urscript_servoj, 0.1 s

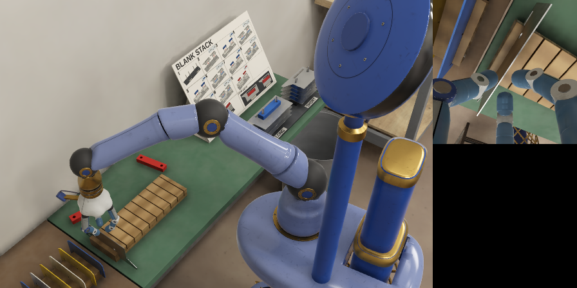R joints -24 44 18 69 -12 69 141, 525 324 111, -2 1 -100, -17 -99 -1, 18, tips 0 -17 147, 15 8 147, -15 9 147. Torso joints 517. Base. Camera -226 1026 1379, 34 -63 -70, -88 -47 -1
servoj([-0.4199, 0.7639, 0.3160, 1.2099, -0.2094, 1.2097, 2.4693])
rq_move(223)
set_thumb([0.000, -0.017, 0.147])
set_index([0.015, 0.008, 0.147])
set_middle([-0.015, 0.009, 0.147])
set_torso([0.517])
set_base([0.000, 0.000, 0.0000])

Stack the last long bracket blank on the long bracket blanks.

servoj([-0.4230, 0.7628, 0.3106, 1.2329, -0.2210, 1.1842, 2.4627])
set_thumb([0.000, -0.017, 0.146])
set_index([0.015, 0.009, 0.147])
set_base([0.000, 0.000, 0.0001])
